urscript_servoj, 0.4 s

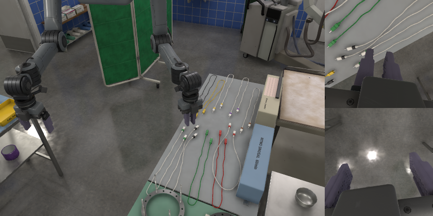R joints 29 -5 -9 67 1 -96 9, 585 -149 296, 0 0 -100, 0 -100 0, 94. L joints -2 -1 27 96 13 -90 -7, 378 444 225, 5 3 -100, 55 -84 0, 19. Torso joints 786. Base. Camera 1197 503 996, -75 -17 -65, -19 98 -3
servoj([0.4975, -0.0857, -0.1593, 1.1730, 0.0212, -1.6776, 0.1598]) # right
rq_move(0) # right
servoj([-0.0367, -0.0134, 0.4790, 1.6800, 0.2263, -1.5793, -0.1255]) # left
rq_move(205) # left
set_torso([0.786])
set_base([0.000, 0.000, 0.0000])

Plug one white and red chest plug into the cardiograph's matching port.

servoj([0.4978, -0.0855, -0.1604, 1.1727, 0.0214, -1.6771, 0.1603]) # right
servoj([-0.0451, -0.0705, 0.7489, 1.6316, 0.2270, -1.4643, -0.1758]) # left
set_base([0.000, 0.000, -0.0002])
